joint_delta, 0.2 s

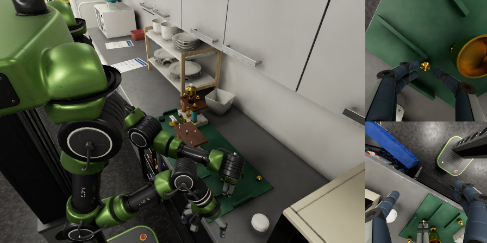R joints 19 -24 147 -21 -88 -152, 302 -341 1141, 0 0 -100, -60 80 0, 110, tips 0 -64 145, 12 63 146, -12 63 147. L joints -53 40 52 -40 -90 -93, 510 -224 1051, 0 0 -100, 82 58 0, 26, tips 0 22 144, 12 -21 146, -12 -22 147. Torso joints 827. Base. Camera 82 -623 1856, 36 70 -62, 89 -46 -1

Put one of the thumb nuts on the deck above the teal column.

R500500500500500500501t500501500i500500500m500500500 L499503456495533528504t500503500i500499500m500500500 B500500500
